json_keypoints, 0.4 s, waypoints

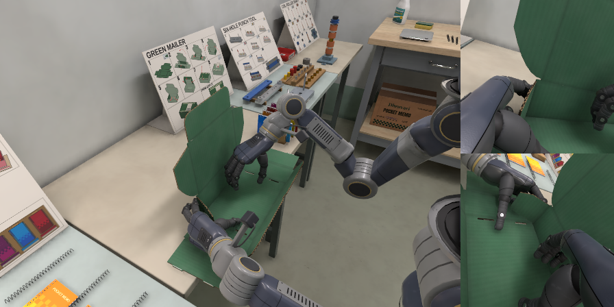R 496 -56 843, -1 13 -99, 56 82 11, 62, tips 15 9 124, 21 85 126, 4 86 125, -13 86 122, -26 81 111. L 524 73 824, 30 -83 -47, -95 -21 -23, 96, tips 19 17 121, 23 -103 125, 6 -106 125, -10 -40 66, -21 -38 60. Base. Camera 211 515 1402, 42 -69 -59, -86 -52 0
{"right": {"points": [497.3, -72.0, 962.2, 473.2, -89.2, 839.0, 519.2, -22.5, 847.6], "thumb": [15.1, 9.0, 124.4], "index": [20.7, 85.2, 125.5], "middle": [4.0, 85.9, 125.0], "ring": [-12.7, 86.0, 121.7], "little": [-26.0, 81.3, 111.2]}, "left": {"points": [488.4, 173.2, 880.1, 469.2, 61.3, 810.2, 579.3, 85.6, 837.4], "thumb": [19.2, 17.1, 121.4], "index": [23.4, -102.5, 125.0], "middle": [6.1, -106.3, 125.2], "ring": [-10.0, -40.5, 65.9], "little": [-21.5, -38.5, 59.9]}, "base": [0.0, 0.0, 0.000]}

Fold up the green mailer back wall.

{"right": {"points": [498.5, -71.8, 961.3, 474.0, -89.7, 838.1, 520.4, -22.1, 846.7], "thumb": [15.3, 8.7, 124.3], "index": [20.6, 85.7, 124.8], "middle": [4.0, 85.6, 125.0], "ring": [-12.7, 86.2, 121.7], "little": [-27.5, 88.2, 108.8]}, "left": {"points": [489.4, 173.0, 879.6, 472.0, 61.5, 810.0, 578.7, 85.1, 836.5], "thumb": [-10.4, 15.2, 116.2], "index": [23.5, -96.0, 126.4], "middle": [6.2, -105.5, 125.4], "ring": [-10.2, -39.7, 65.9], "little": [-21.6, -38.4, 60.3]}}
